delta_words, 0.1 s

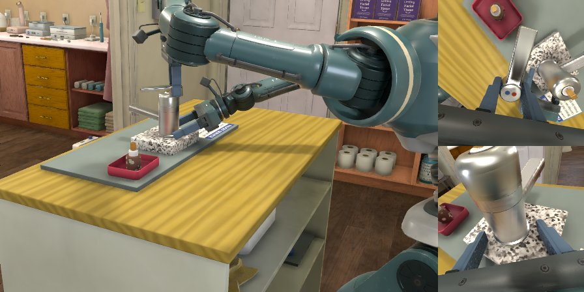R -108 386 1259, -88 43 -17, -19 0 98, 81. L -99 248 1145, 3 100 1, -25 0 97, 32. Base. Camera 442, 1 32 95, 100 -3 0

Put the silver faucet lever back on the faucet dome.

R right 1 down 13 near 1 tipaway 1 tipright 2 L left 13 up 17 away 41 cw 16 tipleft 1 close 32 B500500500
